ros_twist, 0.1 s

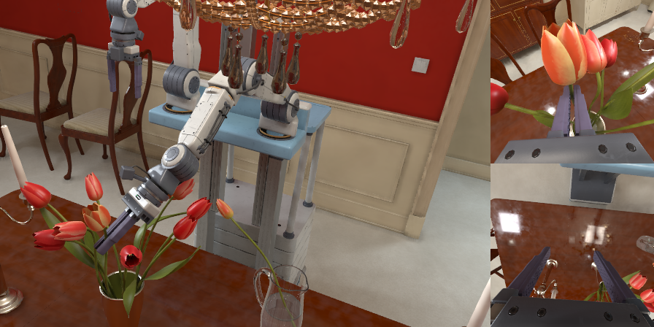R 551 -215 577, 0 0 -100, 0 100 0, 80. L 991 58 402, 68 -36 -64, -48 -88 -1, 6. Camera 1561 586 1000, -83 -32 -45, -40 91 9

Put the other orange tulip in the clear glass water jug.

right_twist: {linear: {x: 0.000, y: 0.000, z: 0.000}, angular: {x: 0.00, y: 0.00, z: 0.00}}
right_gripper: {position: 0.080}
left_twist: {linear: {x: 0.008, y: 0.025, z: 0.151}, angular: {x: -0.05, y: -0.09, z: 0.01}}
left_gripper: {position: 0.007}
